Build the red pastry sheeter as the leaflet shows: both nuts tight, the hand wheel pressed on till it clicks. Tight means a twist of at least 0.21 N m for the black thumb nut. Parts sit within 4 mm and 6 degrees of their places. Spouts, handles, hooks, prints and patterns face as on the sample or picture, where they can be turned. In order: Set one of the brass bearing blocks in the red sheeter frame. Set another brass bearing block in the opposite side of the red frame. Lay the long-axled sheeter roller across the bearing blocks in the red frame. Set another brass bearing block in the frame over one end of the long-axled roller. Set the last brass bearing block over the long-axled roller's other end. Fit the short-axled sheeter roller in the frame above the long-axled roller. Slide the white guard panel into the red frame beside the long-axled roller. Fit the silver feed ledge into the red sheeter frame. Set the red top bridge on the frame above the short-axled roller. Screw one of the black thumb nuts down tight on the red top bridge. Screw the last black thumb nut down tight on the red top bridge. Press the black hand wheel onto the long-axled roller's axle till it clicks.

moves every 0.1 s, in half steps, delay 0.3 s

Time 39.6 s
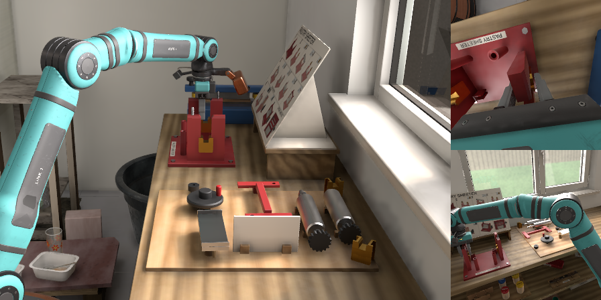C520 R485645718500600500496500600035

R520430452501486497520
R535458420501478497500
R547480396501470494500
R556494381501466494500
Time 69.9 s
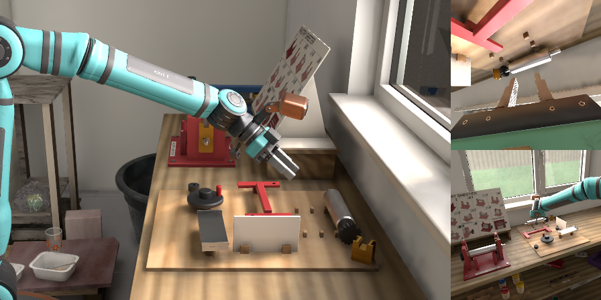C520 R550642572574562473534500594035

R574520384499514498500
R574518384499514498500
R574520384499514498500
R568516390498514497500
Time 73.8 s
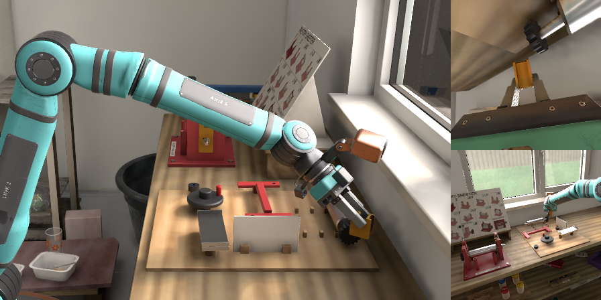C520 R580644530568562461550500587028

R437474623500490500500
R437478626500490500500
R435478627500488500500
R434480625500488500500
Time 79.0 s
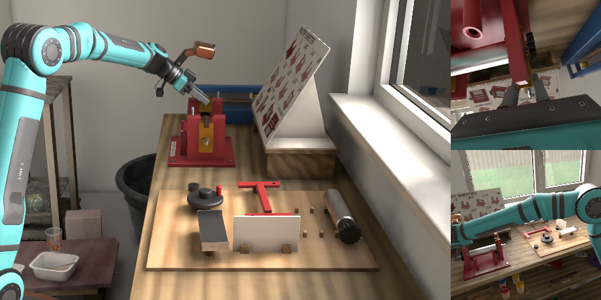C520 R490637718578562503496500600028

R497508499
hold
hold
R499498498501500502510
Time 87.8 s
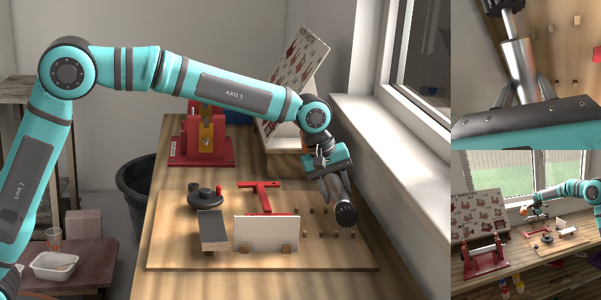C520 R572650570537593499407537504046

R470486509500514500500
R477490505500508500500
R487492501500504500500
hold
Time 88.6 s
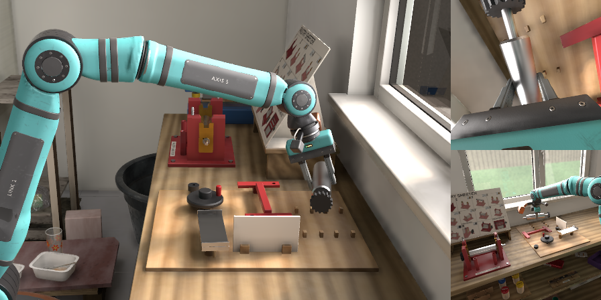C520 R565646573535594494408535516046

R442482517499528503500
R423480524500536504500
R410478529500544504500
R406478530503546505500
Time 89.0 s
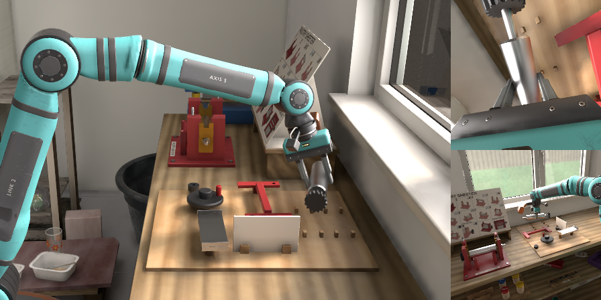C520 R561646574533594492409534524046

R402480532503548505500
R401478530503548505500
R401478533503550505500
R402478535505550504500
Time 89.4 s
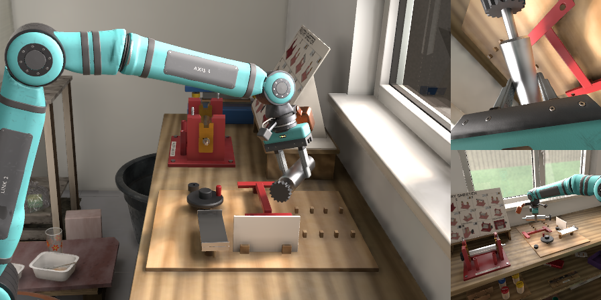C520 R546643580527595485418531547046

R404478538505550504500
R407478540505548504500
R413474542505548504500
R418474546505548504500
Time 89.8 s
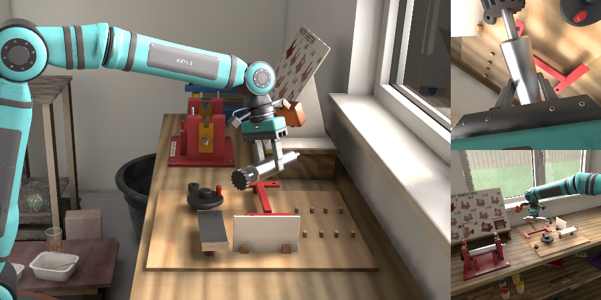C520 R529641586519596480434528570046

R423474550507550503500
R429472556507550503500
R433470560507550503500
R438470564507548503500
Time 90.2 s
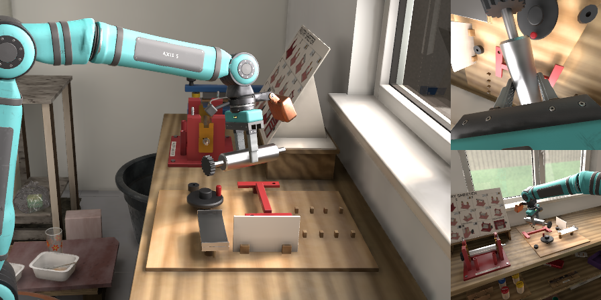C520 R516637594511597478457525587046

R442468566506548501500
R447468570506548501500
R453466573506550501500
R459464579507550500500
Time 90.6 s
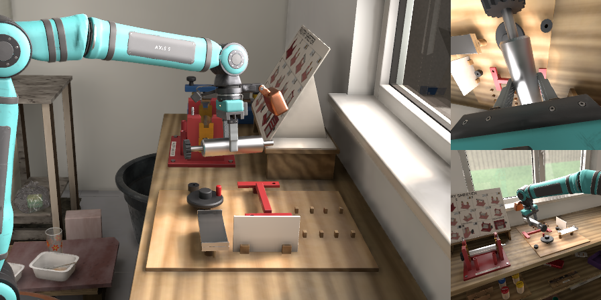C520 R505633604504598480484521596046

R464464583507548500500
R468462585507548500500
R475460588507548500500
R479460592507550500500
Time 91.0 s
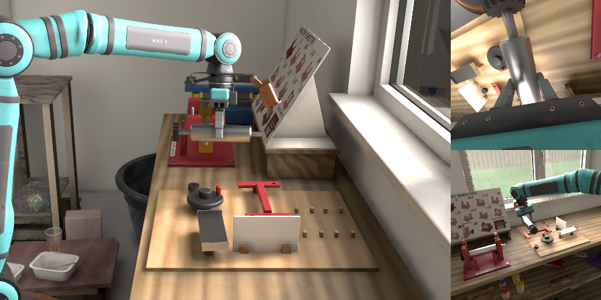C520 R499629617499598483512517598046

R483460595506550499500
R484460597506548499500
R484458597506548499500
R484458597508548498500
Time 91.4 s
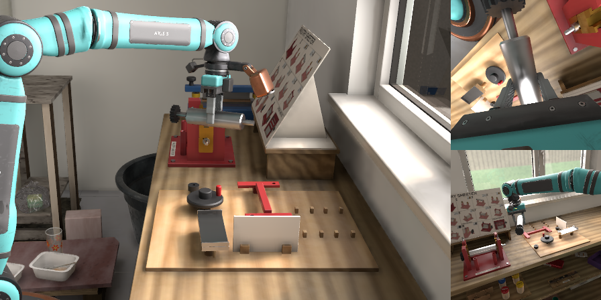C520 R495623633495599487540514590046

R486458596505550497500
R486458596507550496500
R487458597505548497500
R486458596505548497500
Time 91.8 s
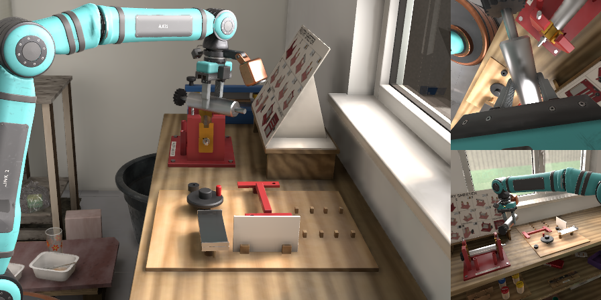C520 R493617649494599492565510576046

R486458596504548495500
R485460594504548495500
R487460593504548495500
R487466590504546495500
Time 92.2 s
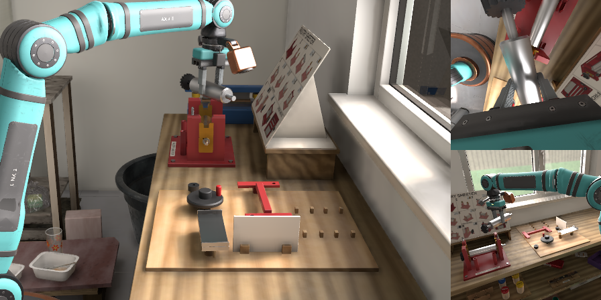C520 R492610667495600497586506551046

R488476583504544495500
R488492576502540496500
R489510563502534496500
R491530555501528497500
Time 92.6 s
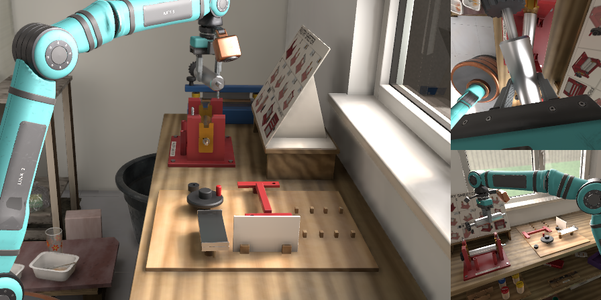C520 R490606683498600499597502525046

R491550543501522497500
R493568535501518497500
R494582525501512497500
R497586514502508499500
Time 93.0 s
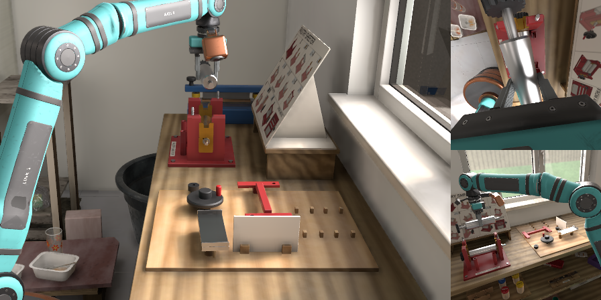C520 R489613692499600500600501509046

R497572507
R497550499500502500500
R497524499
hold
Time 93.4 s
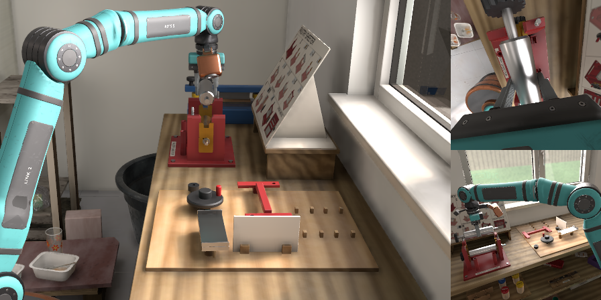C520 R489626695500600500600500504046

R497496499
hold
hold
hold
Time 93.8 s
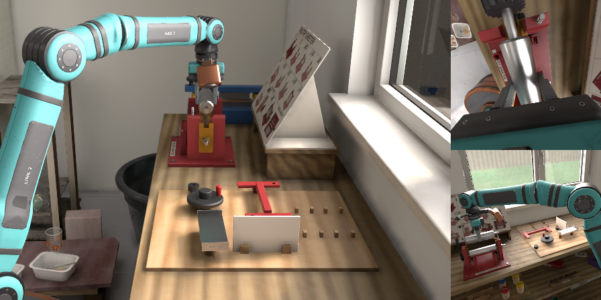C520 R489630695500600500600500504046

R497504499
R499518498
R499530498
R499534498
R497528499
R497522499
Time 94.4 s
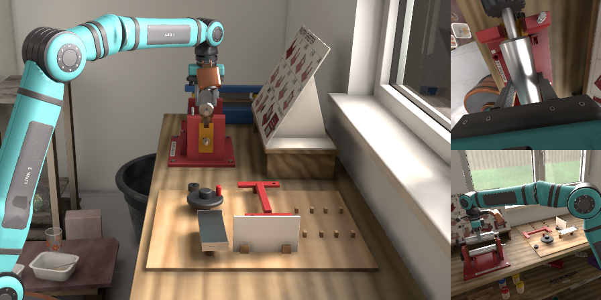C520 R489634695500600500600500504046

R496516498
R497514499
R497510499
R497508499
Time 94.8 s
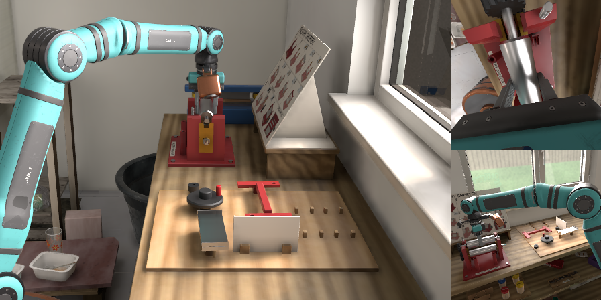C520 R489639695500600500600500504046

hold
R497498499
hold
hold
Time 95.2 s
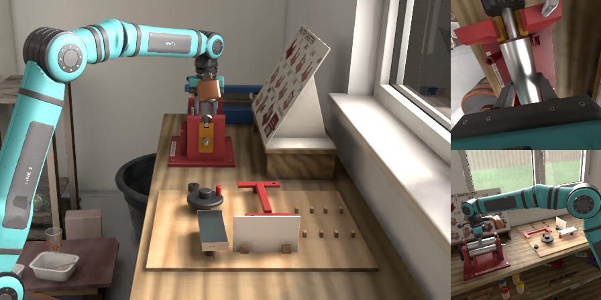C520 R489642695500600500600500504046

hold
R499498498500500500511
R498496497
hold
hold
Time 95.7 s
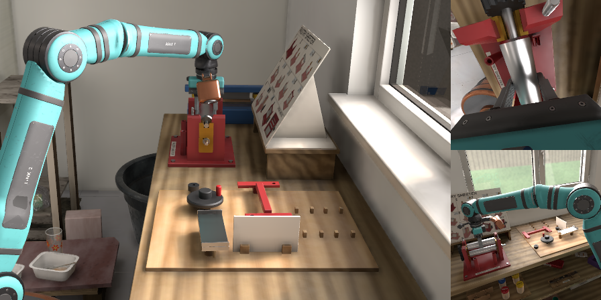C520 R489642695500600500600500504057

R497498499
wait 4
R497476499
R497452499
R498424497500498500500
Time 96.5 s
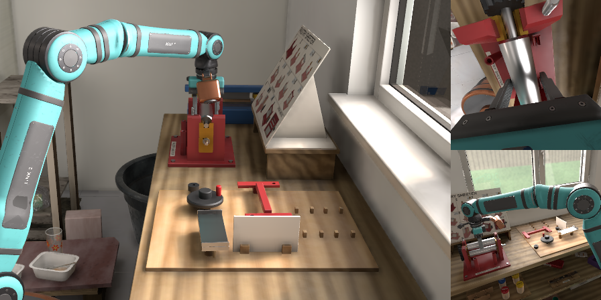C520 R489642695500600500600500504057

R500410488499496498500
R506424461497490499500
R514448428497482499468
R523478396494472499500
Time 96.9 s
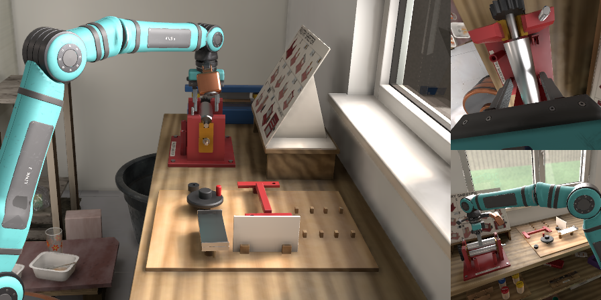C520 R489632694500600500600500505057

R527496376494466499500
R529508365492464498500
R531512359492462498500
R531512359492462495500
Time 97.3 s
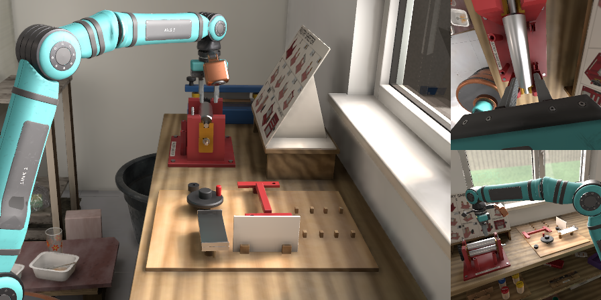C520 R492626680501600497598500518025

R532512358492462495500
R531512359492462495500
R532512361492462495500
R532512361492462495500
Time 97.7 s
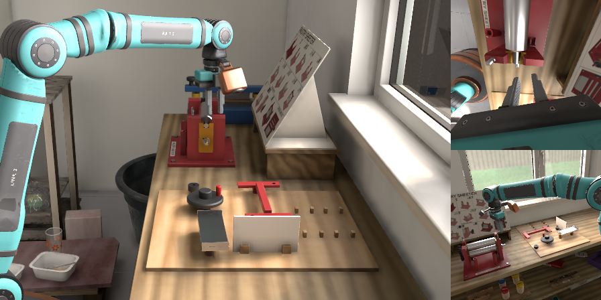C520 R498629656503600494592500540025

R533512360492462495500
R533512360494462494500
R533512360494462494500
R532510361494462494500
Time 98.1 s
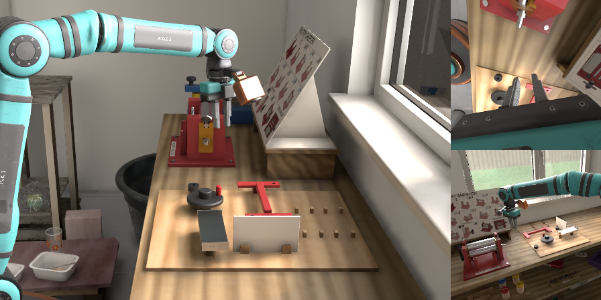C520 R504632629507599491579500562025

R532510361493462493500
R532512361495462491500
R533512360495462491500
R534512361495462491500
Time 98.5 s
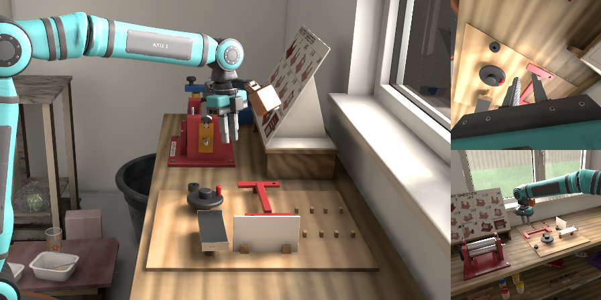C520 R509634609511599490565500576025

R534512361496464493500
R534510361496464493500
R534510361498462492500
R533512362496462490500
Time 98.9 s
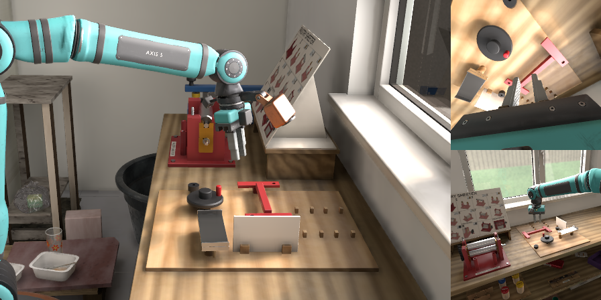C520 R514636585517598491546500589025

R533512362496462490500
R533510362496462490500
R534510364498462492500
R531510371498464492500
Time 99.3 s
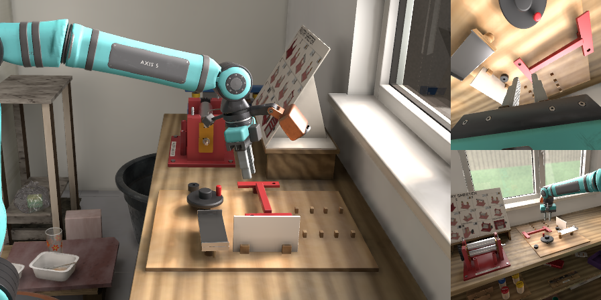C520 R520639562523597494525500597025

R528510382499468494500
R519506409499476494500
R515504437500484496500
R507500465
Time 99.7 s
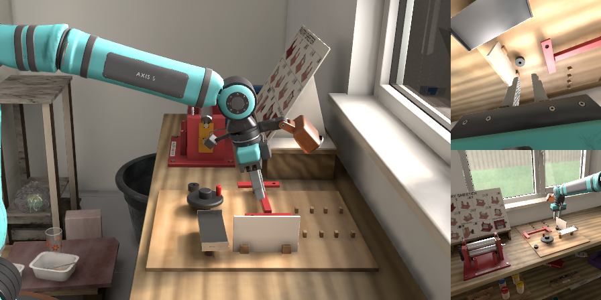C520 R526641538528596500502500600025

hold
R500498496500498500500
hold
hold
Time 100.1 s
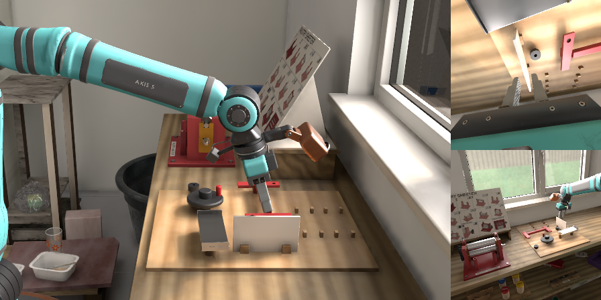C520 R527642532529596501497500600025

hold
R497510499
R497524499
R498536501
R498538501
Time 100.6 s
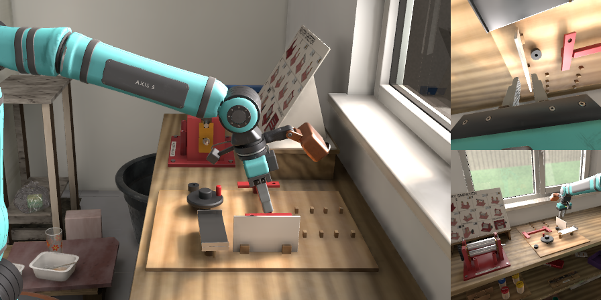C520 R527642532529596501496500600025

R498532501
R497522499
R497510499
hold
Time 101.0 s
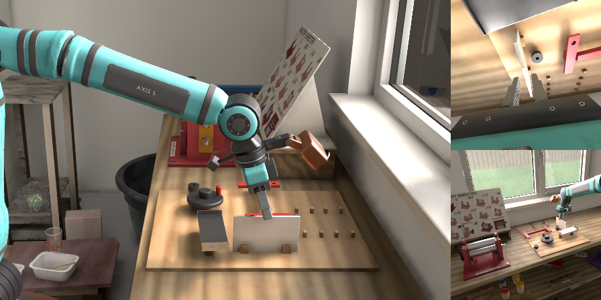C520 R527649532529596501496500600025

hold
R499498498500500500476
hold
hold
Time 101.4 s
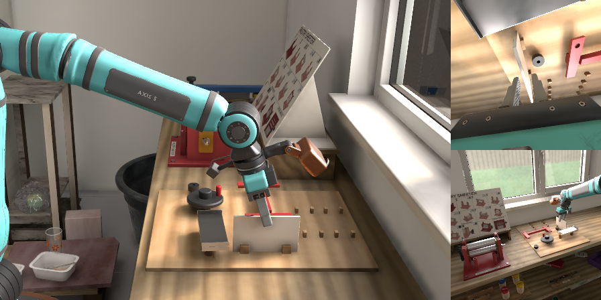C520 R527650532529596501496500600025

hold
hold
hold
R498478501
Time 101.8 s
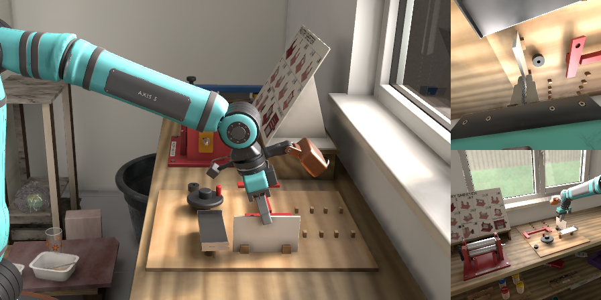C520 R527650532529596501496500600004

R497456502
R497436507499498498500
R494430518499496498500
R491436546500488500500
R486446577502478499500
R479456607502470499500
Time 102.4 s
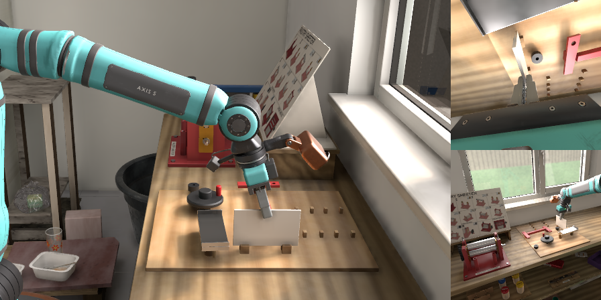C520 R527642533529596501495500600004

R476460625502464499500
R473462636500462500500
R473464639501462502500
R473464639501462502500
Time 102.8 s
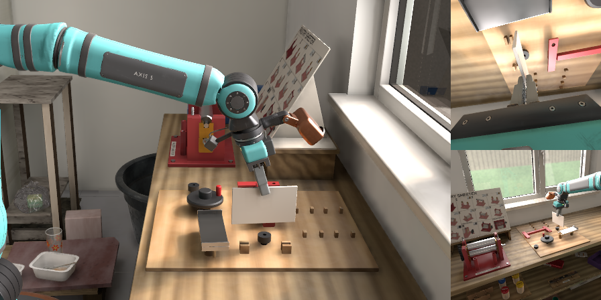C520 R525634548529596505480500598004

R473464639503462501500
R473464639502460499500
R473466639502460499500
R473466639502460499500
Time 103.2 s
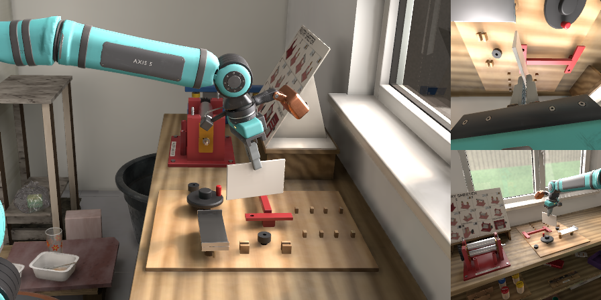C520 R521628572527596511459501591004

R473466639503462501500
R473464639501462502500
R473464639501462502500
R471464640501460502500
